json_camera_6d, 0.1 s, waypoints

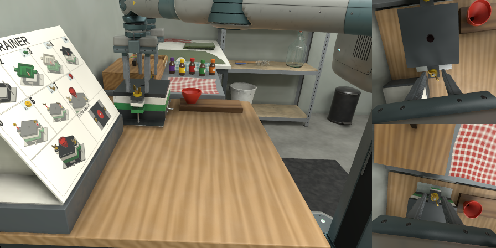R -154 -215 1111, -4 91 42, 100 3 3, 50. L -160 -118 902, -4 91 42, 100 3 3, 50. Base. Camera 406, 3 -91 -42
{"right": {"position": [-0.154, -0.215, 1.111], "rotation": [-0.014, -0.423, 0.906, 0.999, 0.026, 0.028], "gripper": 0.050}, "left": {"position": [-0.160, -0.118, 0.902], "rotation": [-0.014, -0.424, 0.906, 0.999, 0.029, 0.029], "gripper": 0.050}, "base": [0.000, 0.000, 0.000]}

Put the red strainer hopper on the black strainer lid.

{"right": {"position": [-0.152, -0.232, 1.103], "rotation": [-0.012, -0.424, 0.906, 0.999, 0.023, 0.024], "gripper": 0.053}, "left": {"position": [-0.155, -0.133, 0.891], "rotation": [-0.015, -0.421, 0.907, 0.999, 0.026, 0.029], "gripper": 0.050}, "base": [0.000, 0.000, 0.001]}
